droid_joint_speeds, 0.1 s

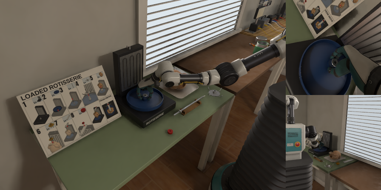R joints 46 21 49 -5 -64 32, 620 -499 896, -1 -2 -100, 74 -67 0, 28, tips 16 24 124, 24 67 125, 6 67 125, -10 43 56, -22 42 51. Torso joints 380. Base. Camera 1029 346 1609, -34 -73 -60, -91 42 1

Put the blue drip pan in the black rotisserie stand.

[-0.01, 0.00, 0.01, 0.00, 0.00, 0.01, 0.73, 0.000, -0.056, 0.010, 0.005, 0.035, 0.005, 0.000, 0.030, 0.005, 0.000, 0.000, 0.000, 0.000, 0.000, 0.000, 0.000, 0.000, 0.000, 0.00]
